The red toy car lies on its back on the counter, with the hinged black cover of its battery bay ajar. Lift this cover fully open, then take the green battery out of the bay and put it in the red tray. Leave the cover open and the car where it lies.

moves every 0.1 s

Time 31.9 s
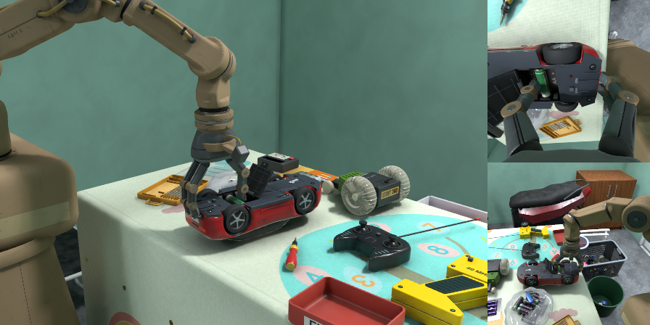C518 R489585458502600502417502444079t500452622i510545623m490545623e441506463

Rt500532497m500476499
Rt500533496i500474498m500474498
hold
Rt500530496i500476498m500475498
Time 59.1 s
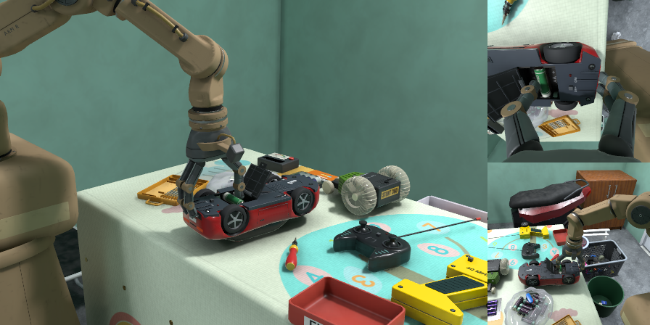C518 R488584458505600503418506443079t500452622i510545623m490545623e439503462

R501501500500500499500
hold
hold
R501502501500500501500
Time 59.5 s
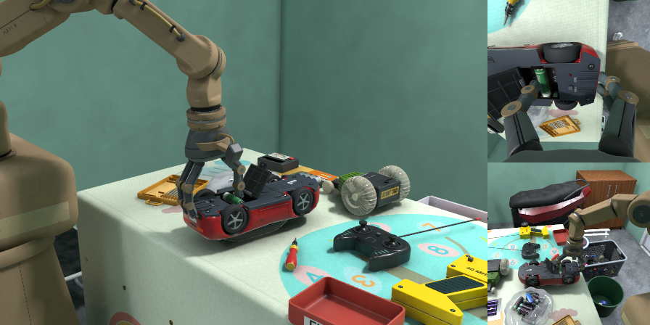C518 R488584457506600504418508443078t500452622i510545623m490545623e438502462

hold
hold
hold
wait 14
R501501500500500500500
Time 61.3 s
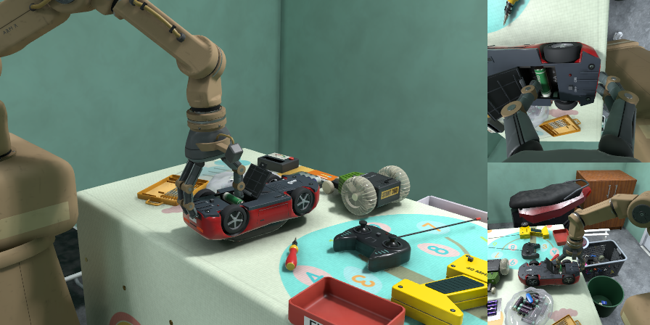C518 R488584458506600504418508444078t500452622i510545623m490545623e438502462

hold
R500501501500500500500
R500501501501500500500
hold
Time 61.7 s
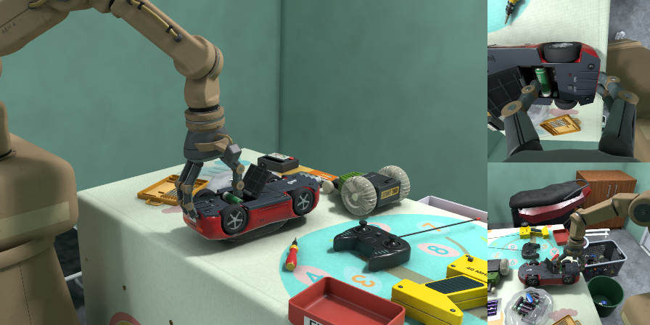C518 R488584458508600506418510444077t500453623i510544623m490544623e438501462

hold
R501502501499500500500
hold
hold
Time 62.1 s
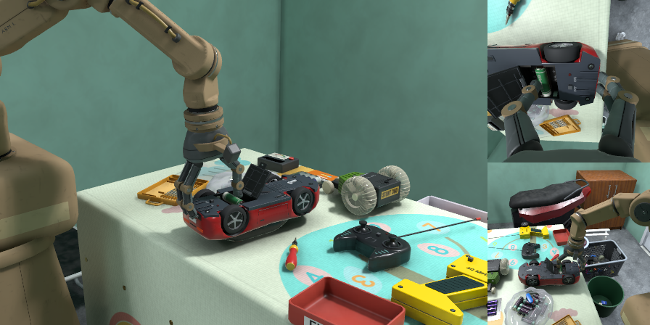C518 R488584457508599506418510444077t500453623i510544623m490544623e438501462

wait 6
Rm500489500
hold
Rt500512500
hold
hold
Rm500489501
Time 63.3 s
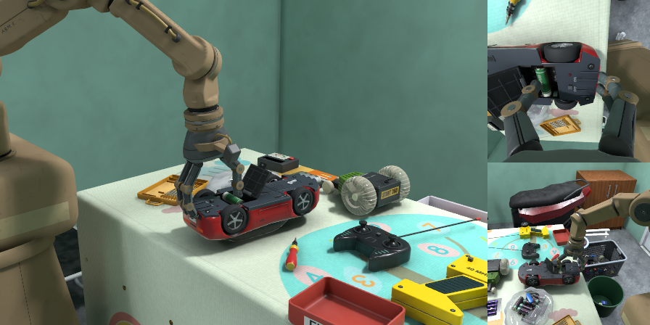C518 R488584457509599506418510444076t500454622i510544623m490544623e438501462

R501500501500500500500
Ri500489501
hold
Rt500509501i500490500
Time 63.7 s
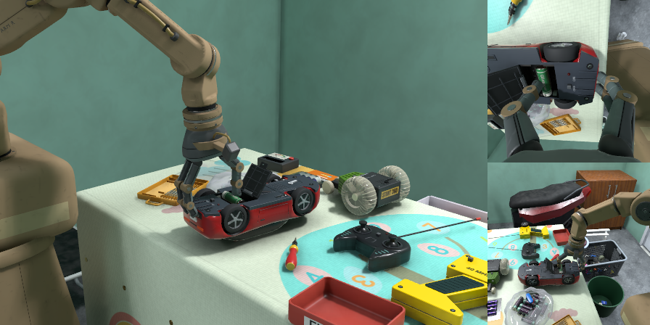C518 R488584457510599506418511444073t500456622i510543624m490543624e437500462

R502503501m500490500
Rt500507501i500492500m500492500
Rt500503500i500497500m500497500
Rt500500499i500501500m500501500
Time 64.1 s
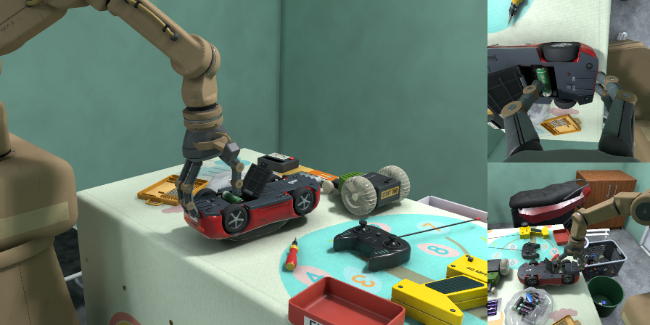C518 R488584458510599506418512444073t500455622i510543624m490543624e437500462

R501503500t500499500i500501500m500501500
R501502500500500501500t500498500i500501500m500501500
R501500500t500498500i500501500m500501500
R500498500t500497500i500503500m500503500
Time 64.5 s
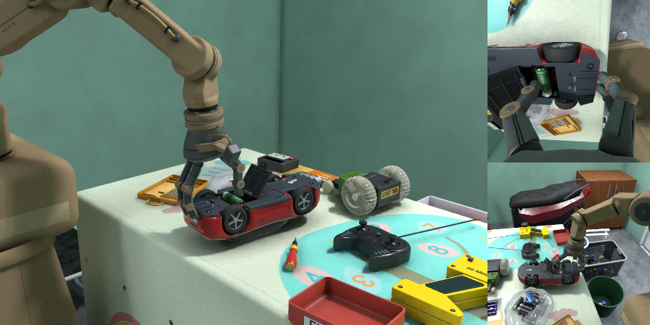C518 R488584457509599507418511444078t500453622i510546624m490546624e437501461

R500495501499500502500
R501493501498500503500
R502492501497500504500
R501491501496500505500i500501500m500501500
